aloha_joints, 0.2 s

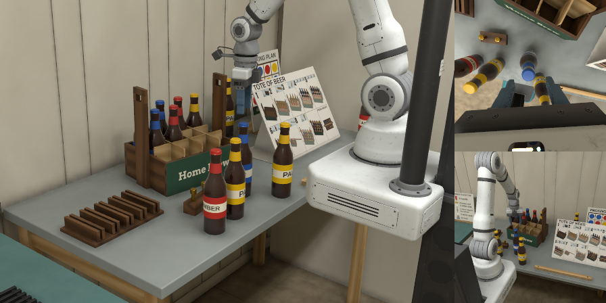R joints -4 18 122 -1 40 -17, 484 29 278, 0 -1 -100, 37 -93 1, 57. Torso joints 602. Base. Camera -482 1273 733, 59 -72 -35, -77 -64 2
[-0.072, 0.310, 2.136, -0.010, 0.693, -0.300, 0.51, 0.602, 0.000, 0.000, 0.000]

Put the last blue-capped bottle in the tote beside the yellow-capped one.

[-0.077, 0.317, 2.141, -0.007, 0.685, -0.359, 0.51, 0.602, 0.000, 0.000, 0.000]
